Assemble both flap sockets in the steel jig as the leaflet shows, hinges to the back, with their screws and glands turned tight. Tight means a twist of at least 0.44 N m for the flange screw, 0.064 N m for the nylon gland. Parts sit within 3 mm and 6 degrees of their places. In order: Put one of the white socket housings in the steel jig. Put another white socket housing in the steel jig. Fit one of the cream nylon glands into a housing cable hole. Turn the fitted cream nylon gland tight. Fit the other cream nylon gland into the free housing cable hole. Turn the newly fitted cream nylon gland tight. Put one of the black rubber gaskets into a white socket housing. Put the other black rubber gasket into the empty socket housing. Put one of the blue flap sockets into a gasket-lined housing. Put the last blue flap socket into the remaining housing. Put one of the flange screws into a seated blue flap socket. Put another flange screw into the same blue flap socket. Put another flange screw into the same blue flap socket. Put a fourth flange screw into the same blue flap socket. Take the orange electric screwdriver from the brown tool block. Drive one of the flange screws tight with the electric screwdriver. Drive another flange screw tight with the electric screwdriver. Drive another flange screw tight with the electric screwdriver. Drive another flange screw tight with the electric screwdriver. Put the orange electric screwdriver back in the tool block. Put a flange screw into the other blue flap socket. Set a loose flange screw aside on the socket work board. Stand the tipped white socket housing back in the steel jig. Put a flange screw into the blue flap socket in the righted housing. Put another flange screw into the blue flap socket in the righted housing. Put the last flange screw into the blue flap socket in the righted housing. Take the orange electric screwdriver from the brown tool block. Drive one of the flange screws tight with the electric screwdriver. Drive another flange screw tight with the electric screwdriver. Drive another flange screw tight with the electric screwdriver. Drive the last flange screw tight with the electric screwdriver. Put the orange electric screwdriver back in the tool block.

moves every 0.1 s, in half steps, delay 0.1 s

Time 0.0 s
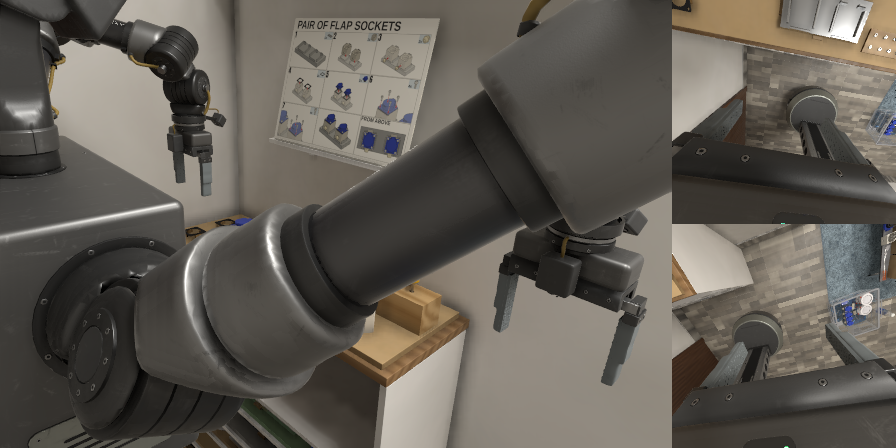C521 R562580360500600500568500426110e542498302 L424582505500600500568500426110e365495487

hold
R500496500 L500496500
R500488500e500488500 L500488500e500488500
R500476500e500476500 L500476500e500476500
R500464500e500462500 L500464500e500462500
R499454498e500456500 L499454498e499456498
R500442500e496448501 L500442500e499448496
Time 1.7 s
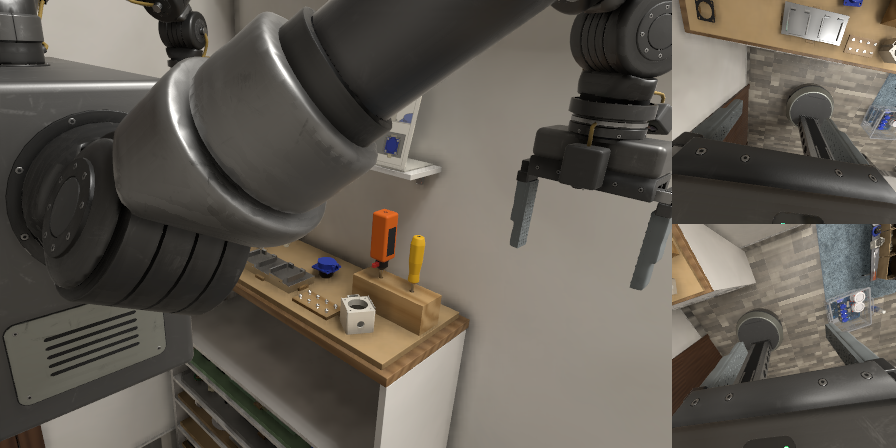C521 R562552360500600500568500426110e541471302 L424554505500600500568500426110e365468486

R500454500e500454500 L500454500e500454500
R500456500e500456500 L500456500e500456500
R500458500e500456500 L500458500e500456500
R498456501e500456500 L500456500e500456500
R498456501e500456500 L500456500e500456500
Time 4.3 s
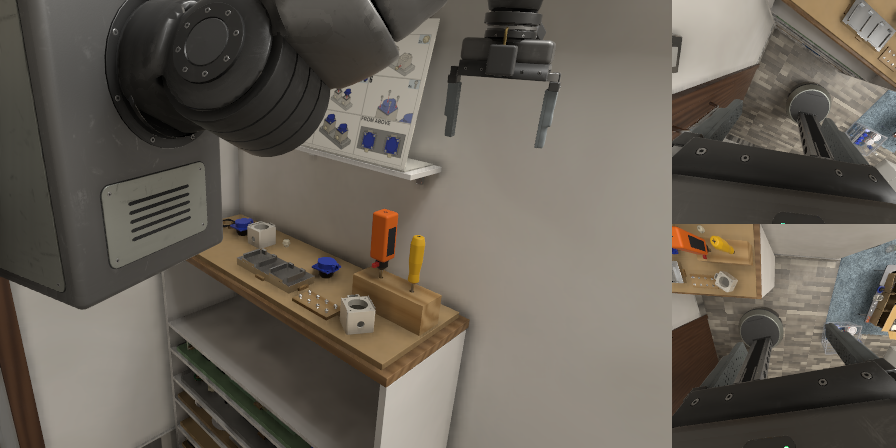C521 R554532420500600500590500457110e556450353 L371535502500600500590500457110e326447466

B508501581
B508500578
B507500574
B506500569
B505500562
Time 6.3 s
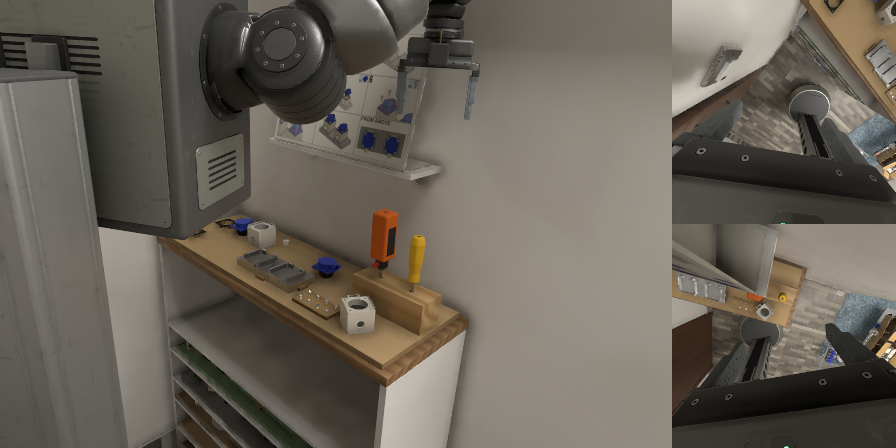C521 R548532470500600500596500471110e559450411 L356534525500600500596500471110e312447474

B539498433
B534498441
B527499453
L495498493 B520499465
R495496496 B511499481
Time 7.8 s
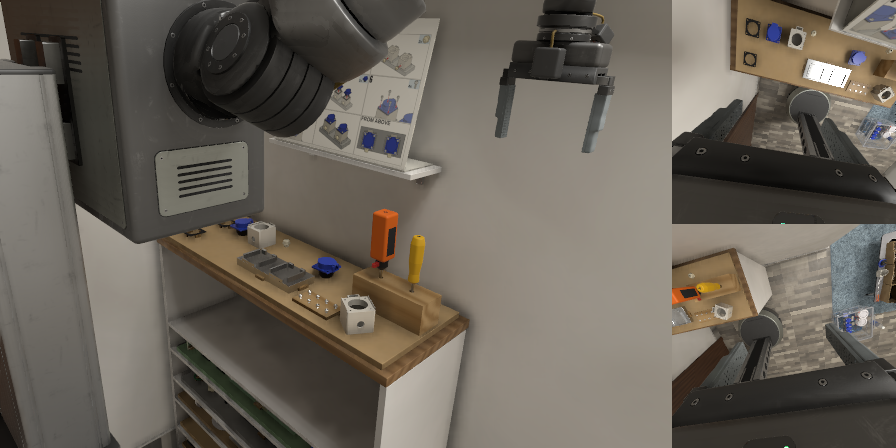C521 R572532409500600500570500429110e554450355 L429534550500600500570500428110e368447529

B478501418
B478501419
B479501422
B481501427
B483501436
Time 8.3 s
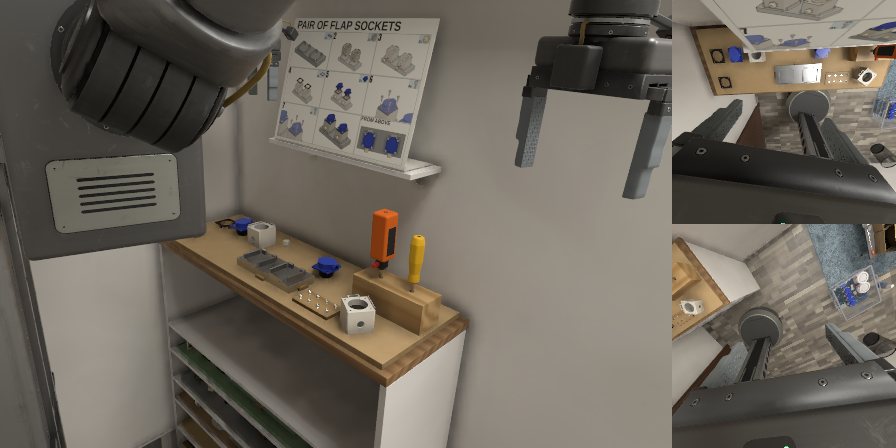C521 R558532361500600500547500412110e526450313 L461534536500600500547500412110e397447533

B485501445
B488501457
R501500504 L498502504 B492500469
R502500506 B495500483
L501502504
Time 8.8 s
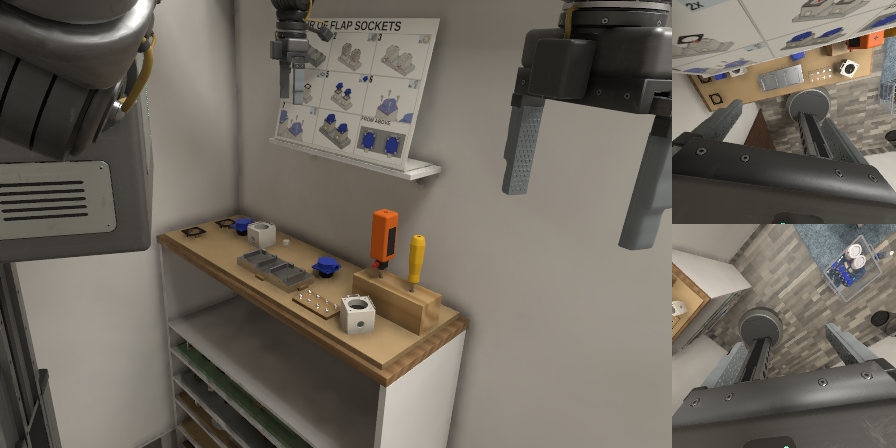C521 R544532335500600500532500405110e503450291 L476534524500600500532500405110e415447531

R502500506 L499500506
L498500504
hold
hold
hold
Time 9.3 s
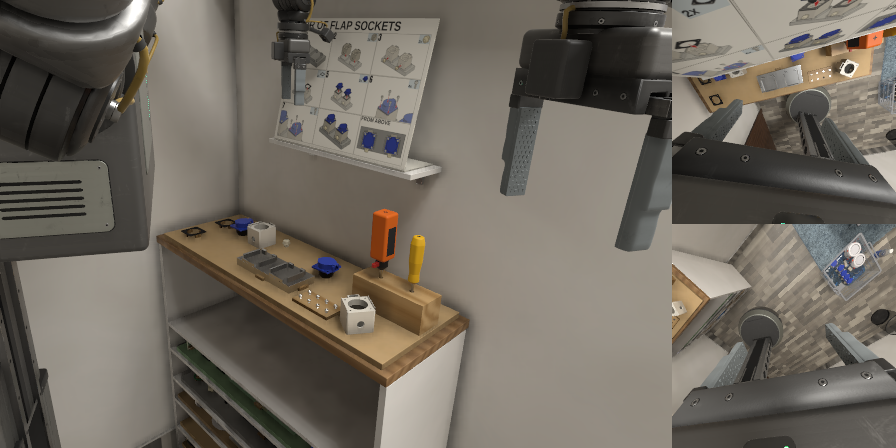C521 R544532335500600500532500405110e501450290 L476535524500600500532500405110e416447531

hold
hold
hold
hold
L498500504
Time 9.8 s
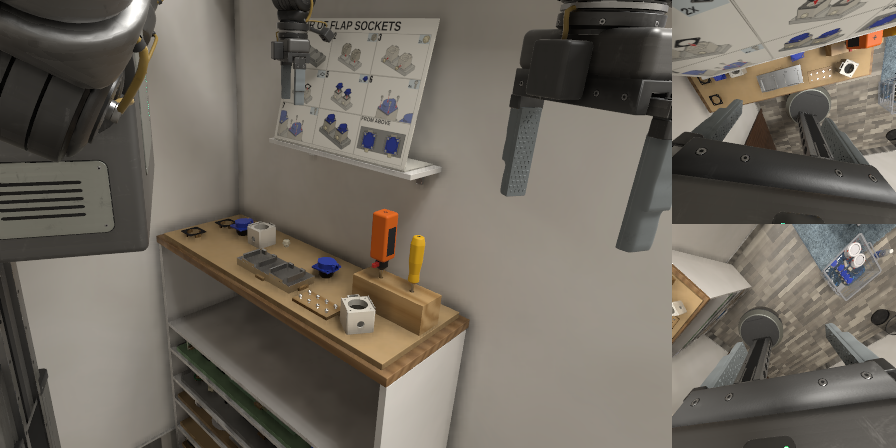C521 R544532335500600500532500405110e501450290 L476534524500600500532500405110e416447531

L495498511500502497500
L493498522502504496500
L489498533503508493500e472502505
L482500544503510493500e465502505
L477500553503512490500e454504508
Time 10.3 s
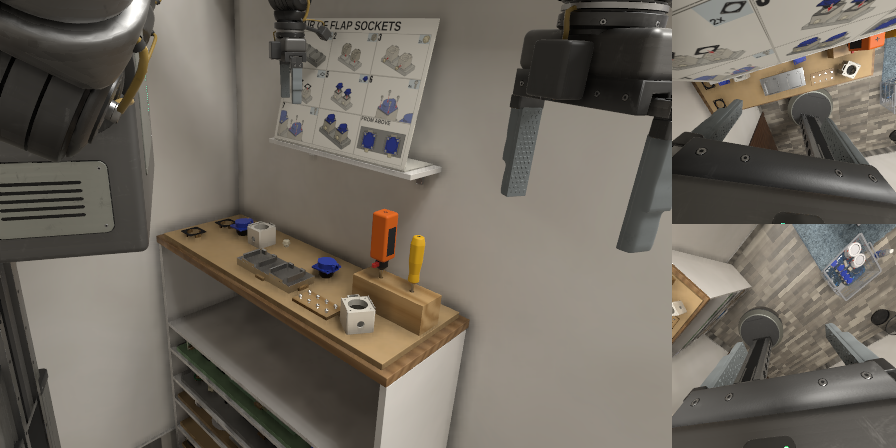C521 R544532335500600500532500405110e501450290 L475534529503600501528500404110e413448532

L472502561505514489500e448510510
L468504569506518488500e441514510
L460508575506520488500e435520512
L453514580506522488500e430524513
L447522581509524489500e427530515
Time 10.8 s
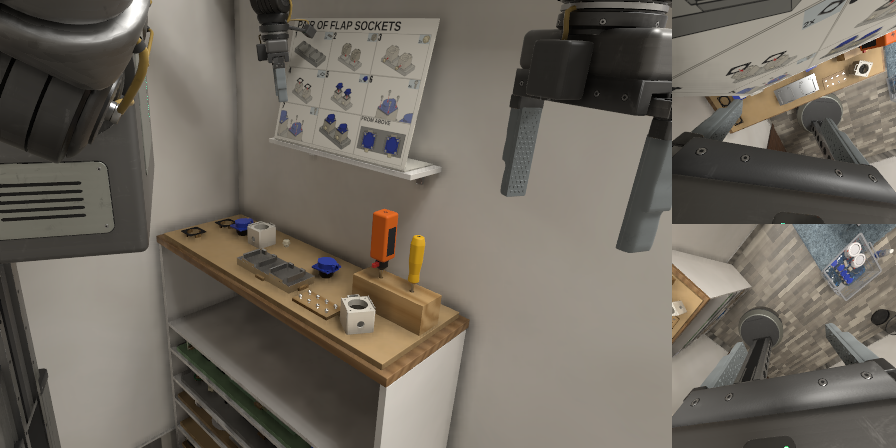C521 R544532335500600500532500405110e501450290 L468535545513599503515501401110e400450535

L445530581511526487500e427538515
L441540579512530489500e426546516
L438552576512534489500e428554516
L436564569513536491500e432562519
L440576560513538494500e438568520
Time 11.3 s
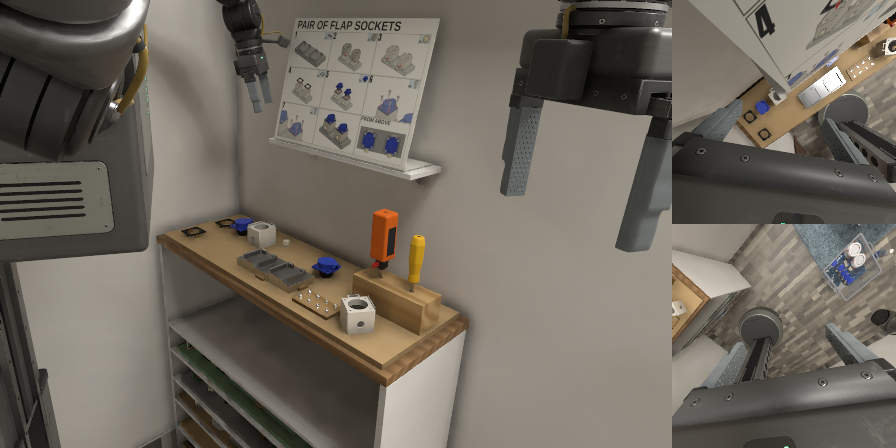C521 R544532335500600500532500405110e501450290 L454545564524597506490509401110e382461539

L444588552515542497500e445576519
L450600543516546498500e455582520
L459606532516550498500e464584518
L468612520516554501500e472586520
L478616511517558503500e482588520
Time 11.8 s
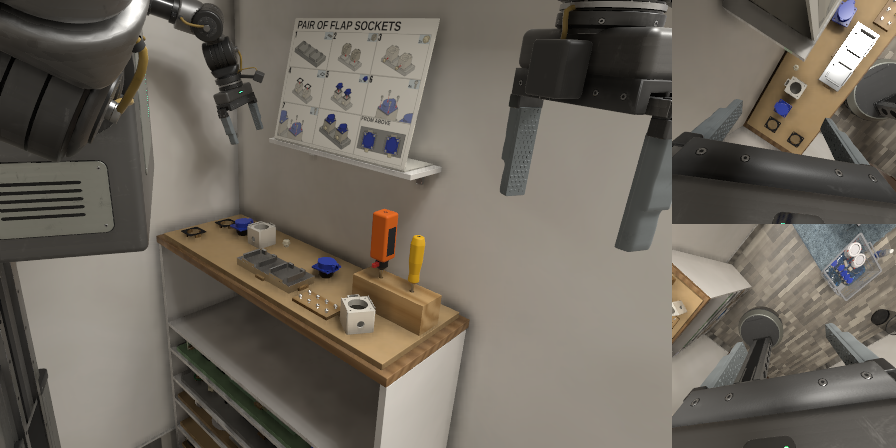C521 R544532335500600500532500405110e501450290 L442567575530595507455521413110e369479544

L487616502518560504500e494582519
L497616492518564504500e507582520
L505612487519566506500e513576518
L513604484520566508500e521574519
L517598483521568509500e528566519
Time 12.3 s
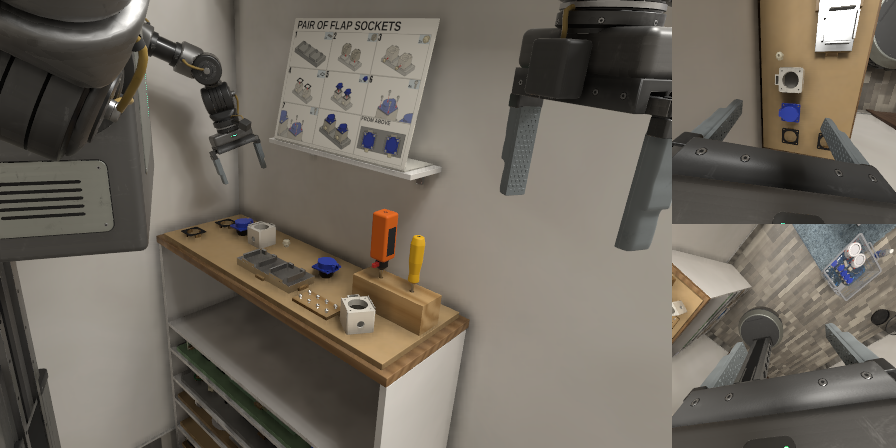C521 R544532335500600500532500405110e501451290 L441598574529595505415528456110e370503549

L523586484523568508500e537552518
L522580482523568511500e542544514
L522568487523566511500
L524558488523564511500
L523548494523560511500e539530509
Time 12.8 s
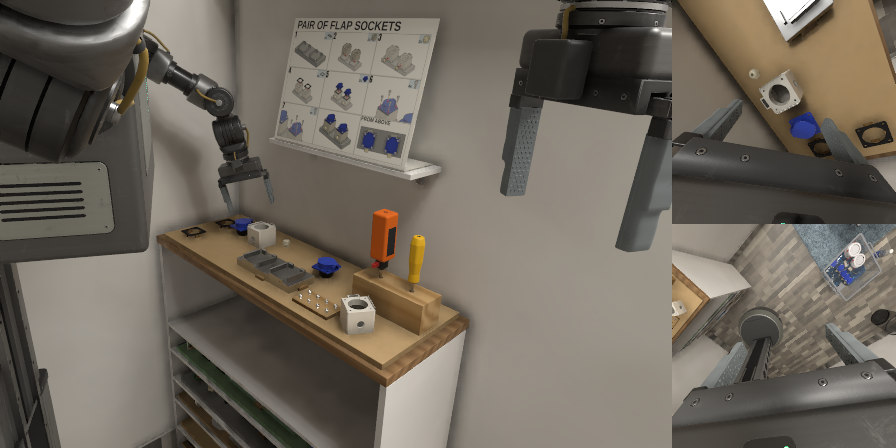C521 R544532335500600500532500405110e501451290 L446616571525597507404524514110e379514553

Re500498500 L520540498523558511500e543518509
L520532501521554512500e543512509
L519524506521552512500e544506510
L519518509521548512500e540502508
L510514507514536510500e528502505
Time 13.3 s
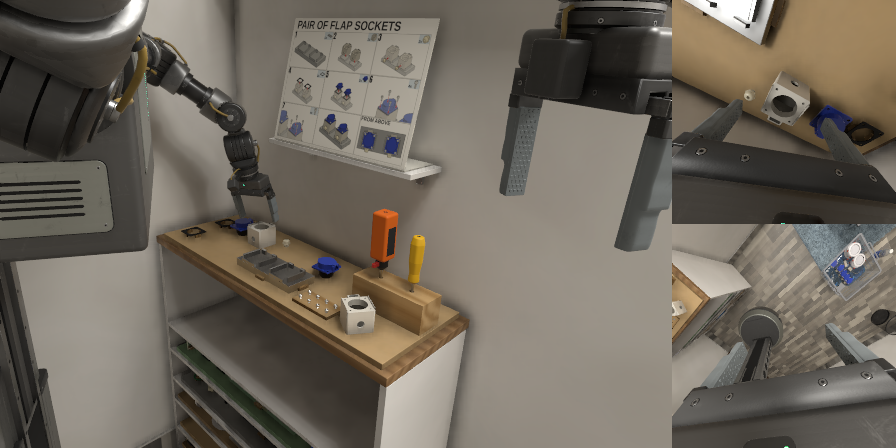C521 R544532335500600500532500405110e501450290 L451623571521597513416511553110e387517555

L510510507513530508500e522502504
L507508507512524506500e520500503
L506504505508516504500e514498502
L502502503504510502500
L500500500501504502500
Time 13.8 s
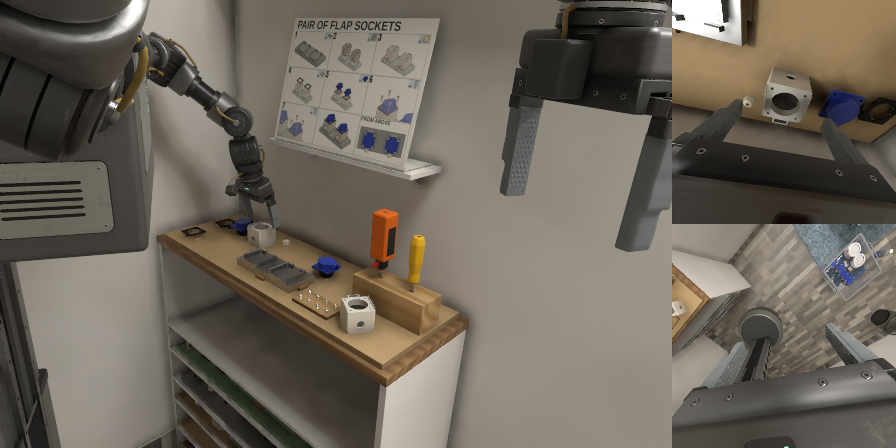C521 R544532335500600500532500405110e501450290 L453625572519597518429501571110e393517555

hold
L500500500
hold
hold
L500500500500500500474
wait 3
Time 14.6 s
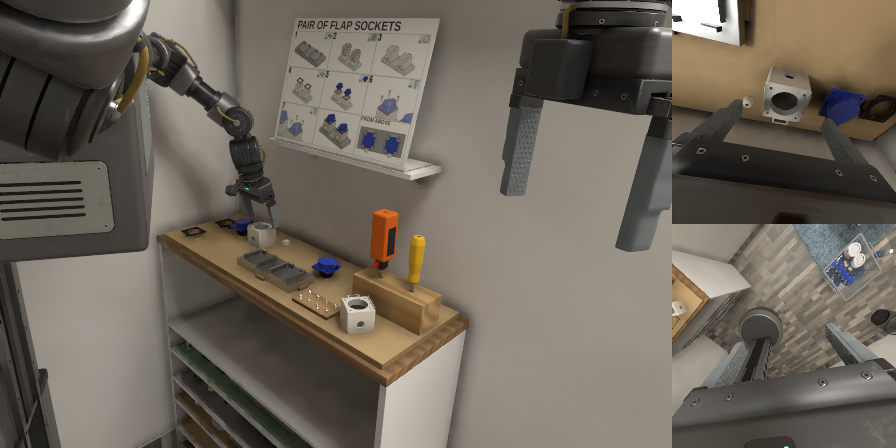C521 R544532335500600500532500405110e501450291 L453625573518597518430500571105e393517555

hold
hold
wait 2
L499524498500498500500
L500548497
L500554497
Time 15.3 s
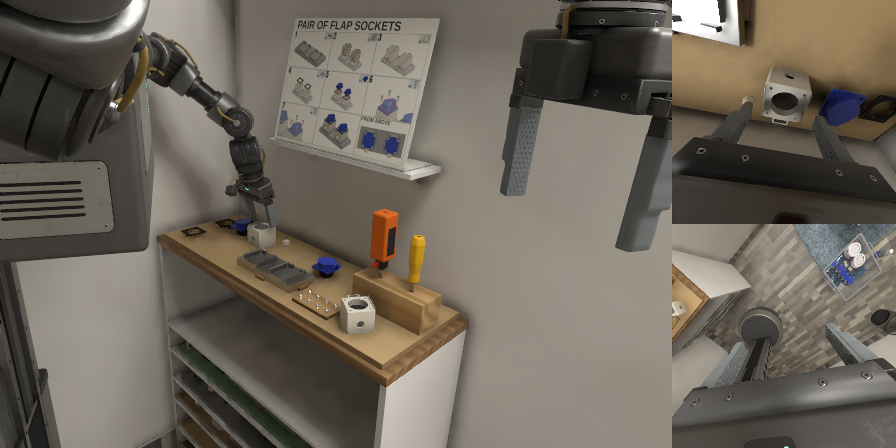C521 R544532335500600500532500405110e501450290 L453628572518597518429500571084e396519555

L500540500
L499526498500498500500
L499516498500498500460
L499508498500500500460
L500502500500500500460
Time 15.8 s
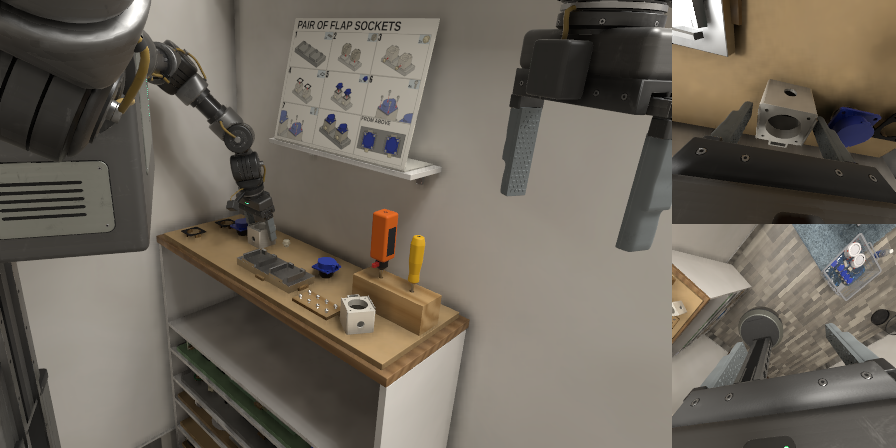C521 R544532335500600500532500405110e501450290 L453636572518597518429500570079e400522555

L500500500500500500460
L500500500500500500460
L500500500502500499490
L500498500500500500490
L500492500500500500490
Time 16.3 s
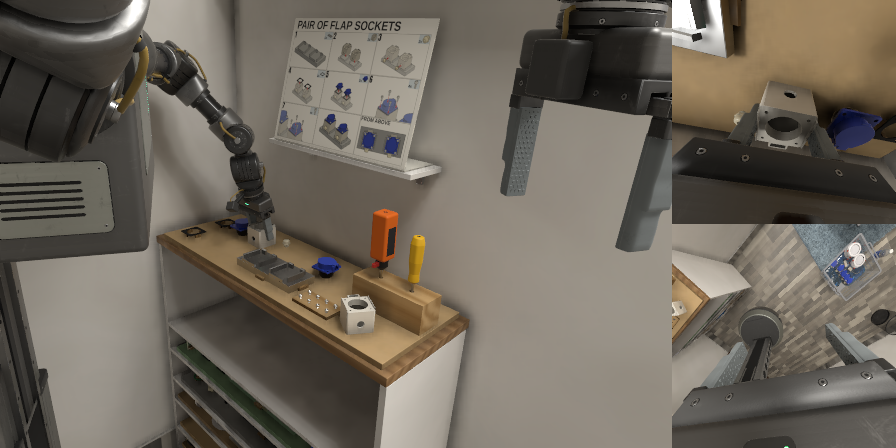C521 R544532335500600500532500405110e501450291 L453636572518597519429500570060e399522555

L501482494
L501462470499500498500
L504448436496500498500
L508450404503500500500
L516466384510500503500
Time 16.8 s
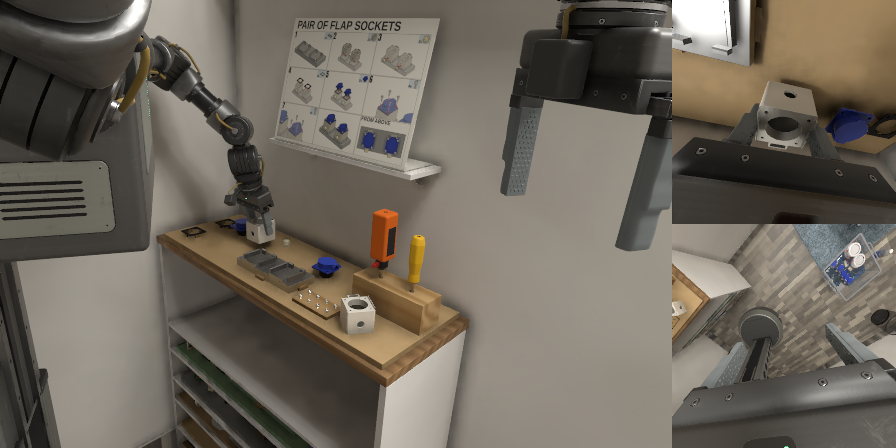C521 R544532335500600500532500405110e501450291 L453628562519597518429501570060e394518555

L519484371511500502500e556506502
L519498374
L514506392497500500500
L507510419490500500500
L502506454
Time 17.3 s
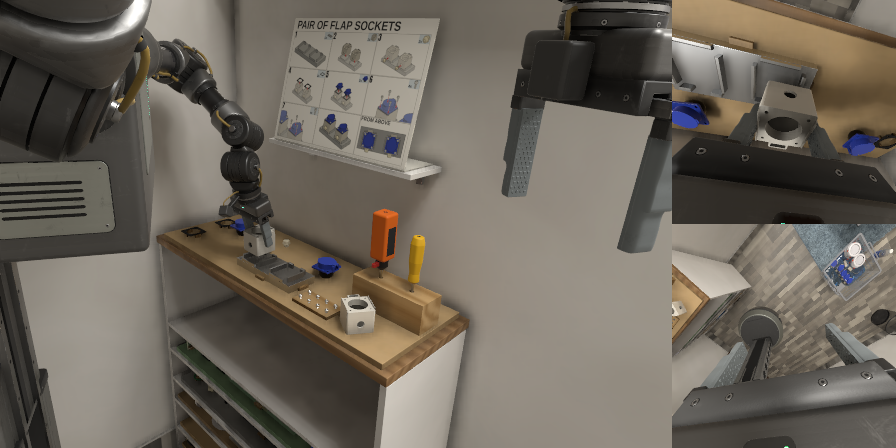C521 R544532335500600500532500405110e501450290 L456626536518596522428498570060e405520556

hold
hold
L500500500
hold
hold
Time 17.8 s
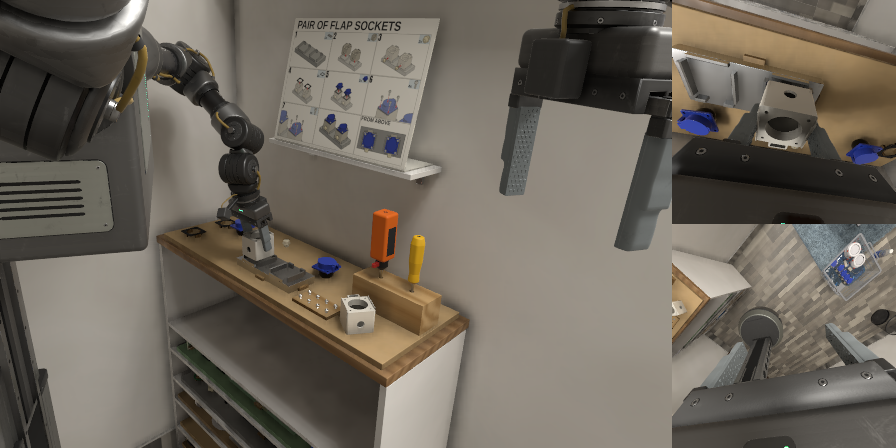C521 R544532335500600500532500405110e501450290 L456627533518596519428500570060e407522555

hold
L500500500498500501500
hold
L501504502
L500510500
L501510502
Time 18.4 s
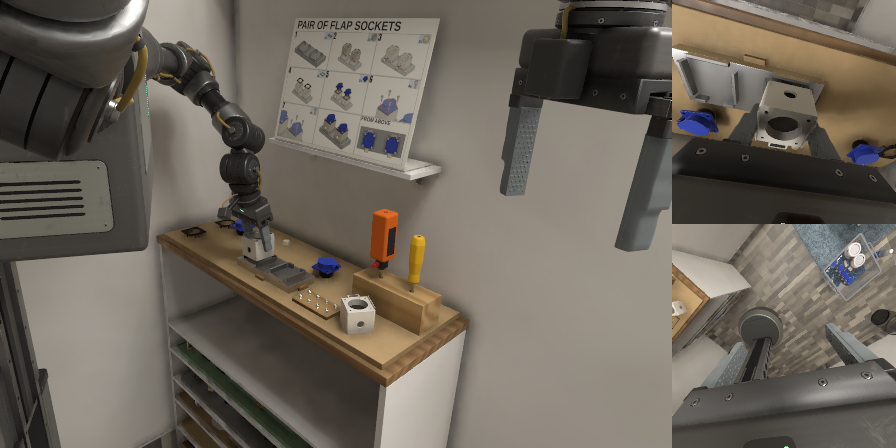C521 R544532335500600500532500405110e501450290 L456627533518597518428500570060e408522555

L502506503
L502506503
L501508502
L500510500
L500510500
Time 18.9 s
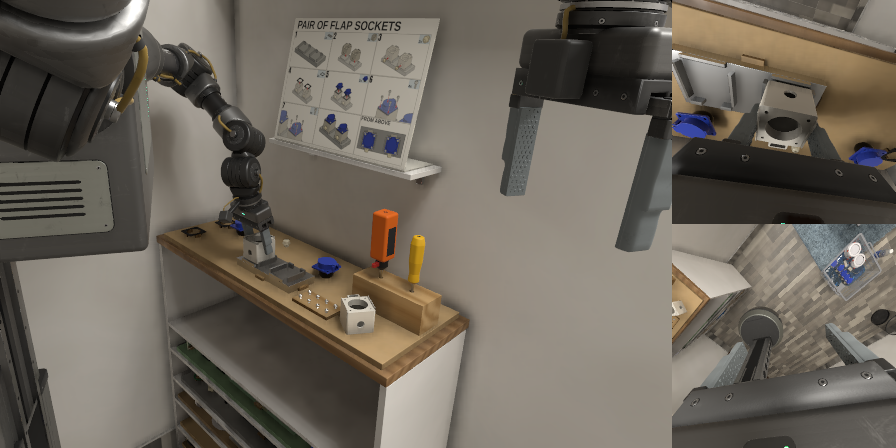C521 R544532335500600500532500405110e501450290 L457630533518597518429500570060e409523555

L500508500
hold
hold
L500500500500500500515
hold
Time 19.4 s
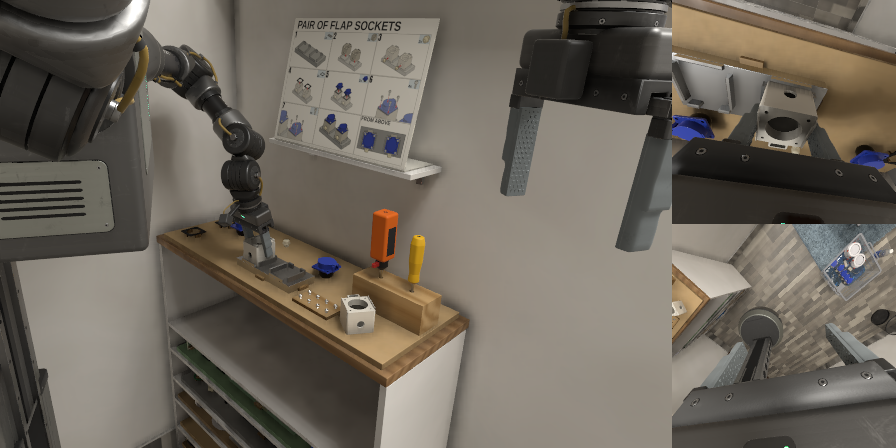C521 R544532335500600500532500405110e501450290 L457631533518597518429500570060e409524555

hold
hold
hold
L498492501
L498478501
L500460500
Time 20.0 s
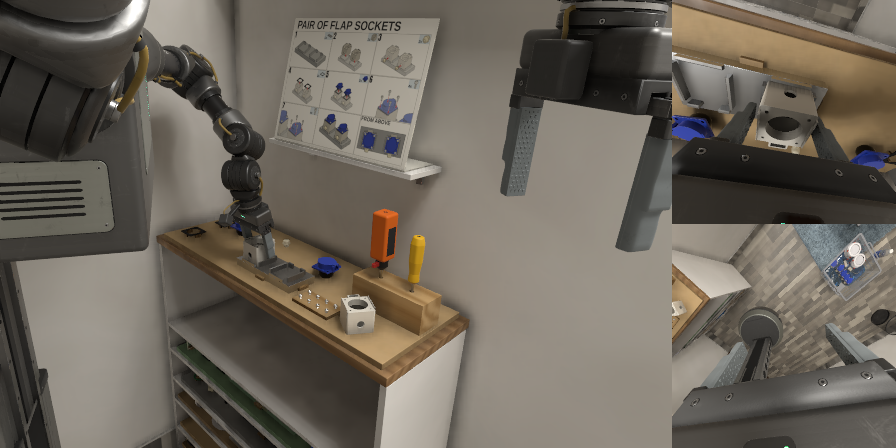C521 R544532335500600500532500405110e501450290 L457631533518597518429500570075e409523555

L500450497
L513448481502492499500
L532452455503482500500e583484495
L557464428500470500500
L574480411496460501509
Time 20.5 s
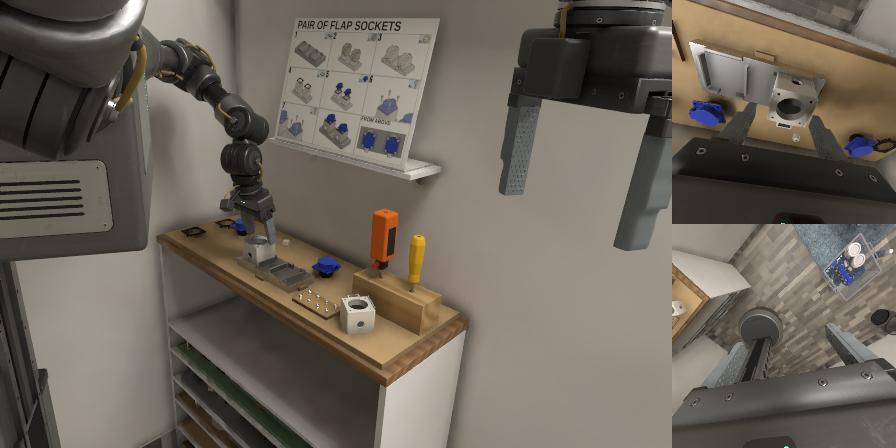C521 R543532335500600500532500405110e501450291 L459620530517597519425500566075e412519555

L583494399490458503500
L588502399487458502500
L588508403486462500500e635506438
L589512405483464500500
L592512405483464500500
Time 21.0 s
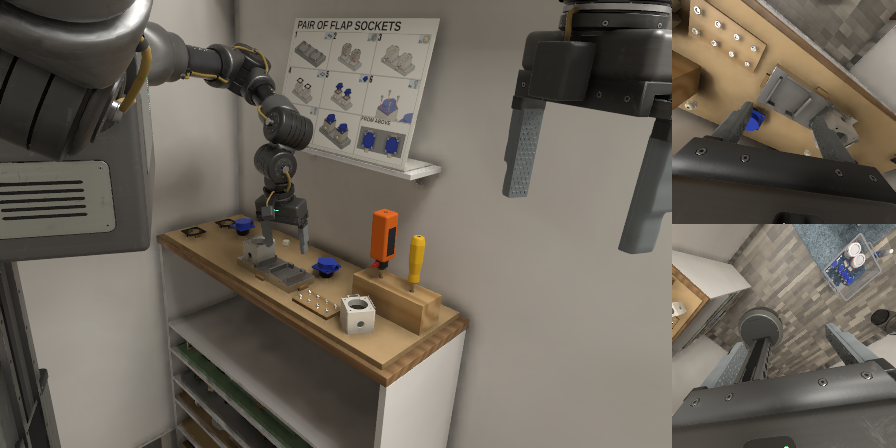C521 R544532335500600500532500405110e501450291 L478618507510598516408503538084e449521544

L593514407481464501500
L595514409484464502500
L593512407485464503500
L593510407486460505500e577518418
L591510406487454506500e574514414
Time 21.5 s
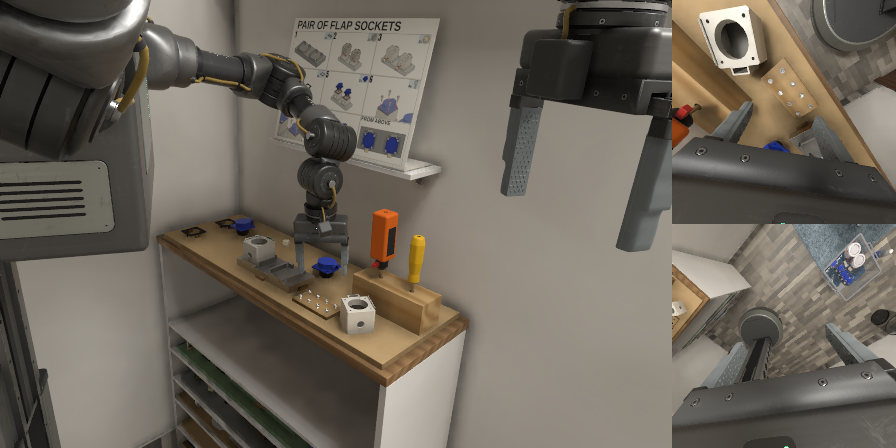C521 R544532335500600500532500405110e501450291 L502622482505600504400505505084e474526524

L577514421492458506500
L556520441496468505500
L535520466500480503500
hold
L502502499499498498500
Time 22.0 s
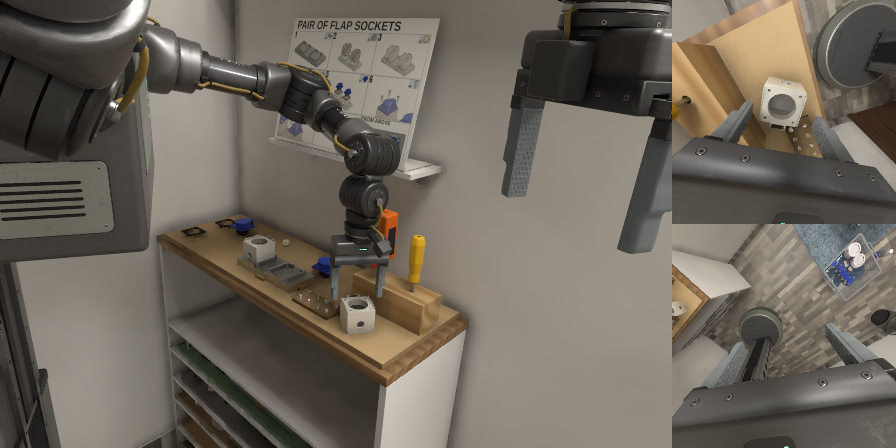C521 R544532335500600500532500405110e501450290 L516625467499600500402500478084e483529510

hold
hold
L501526502
L501548502
L501554502
